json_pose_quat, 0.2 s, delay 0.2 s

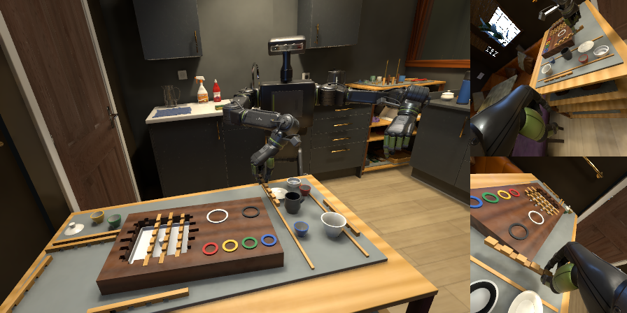R 599 -119 110, 0 1 -100, 34 -94 -1, 0, tips 15 36 125, 16 58 126, 6 44 67, -9 40 59, -21 40 53. L 517 342 179, 5 0 -100, -72 69 -3, 14, tips 15 -27 125, 16 -67 126, 6 -44 74, -10 -41 66, -22 -39 59. Base. Camera 1365 -93 536, -91 -15 -39, -13 99 -7
{"right": {"position": [0.599, -0.119, 0.110], "rotation": [0.003, -0.985, -0.170, -0.001], "gripper": 0.000, "thumb": [0.015, 0.036, 0.125], "index": [0.016, 0.058, 0.126], "middle": [0.006, 0.044, 0.067], "ring": [-0.009, 0.040, 0.059], "little": [-0.021, 0.040, 0.053]}, "left": {"position": [0.517, 0.342, 0.179], "rotation": [0.023, -0.393, 0.919, -0.009], "gripper": 0.014, "thumb": [0.015, -0.027, 0.125], "index": [0.016, -0.067, 0.126], "middle": [0.006, -0.044, 0.074], "ring": [-0.010, -0.041, 0.066], "little": [-0.022, -0.039, 0.059]}, "base": [0.000, 0.000, 0.000]}

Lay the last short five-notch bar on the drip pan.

{"right": {"position": [0.599, -0.119, 0.176], "rotation": [0.003, -0.985, -0.170, 0.001], "thumb": [0.016, 0.049, 0.120], "index": [0.018, 0.047, 0.122], "middle": [0.006, 0.044, 0.063], "ring": [-0.010, 0.041, 0.057], "little": [-0.021, 0.041, 0.052]}, "left": {"rotation": [0.023, -0.393, 0.919, -0.008], "index": [0.015, -0.066, 0.126], "little": [-0.021, -0.038, 0.058]}}
